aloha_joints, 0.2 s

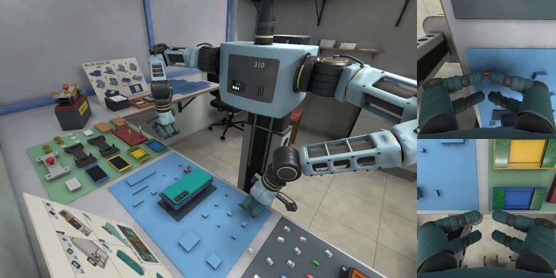R joints 103 83 -123 140 -105 76 -32, 310 -271 71, 0 1 -100, 0 -100 -1, 15, tips 19 -16 109, 19 16 109, -19 16 109, -19 -15 109. L joints 86 70 -122 130 -107 49 62, 316 181 -1, 0 -30 -95, 100 0 0, 5, tips 19 10 108, 19 -11 109, -19 -10 109, -19 10 109. Torso joints 711. Base. Camera 725 354 506, -64 -57 -52, -67 74 0
[1.505, 1.216, -2.136, 2.275, -1.874, 0.848, 1.084, 0.04, 0.019, 0.010, 0.108, 0.019, -0.011, 0.109, -0.019, -0.010, 0.109, -0.019, 0.010, 0.109, 1.793, 1.453, -2.143, 2.437, -1.826, 1.319, -0.565, 0.13, 0.019, -0.016, 0.109, 0.019, 0.016, 0.109, -0.019, 0.016, 0.109, -0.019, -0.015, 0.109, 0.711, 0.000, 0.000, 0.000]

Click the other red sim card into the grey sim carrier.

[1.500, 1.214, -2.136, 2.271, -1.873, 0.846, 1.082, 0.02, 0.018, 0.008, 0.109, 0.019, -0.008, 0.109, -0.019, -0.008, 0.109, -0.019, 0.008, 0.109, 1.794, 1.452, -2.142, 2.436, -1.823, 1.320, -0.565, 0.13, 0.019, -0.016, 0.109, 0.019, 0.016, 0.109, -0.019, 0.016, 0.109, -0.019, -0.016, 0.109, 0.710, 0.000, 0.000, 0.000]
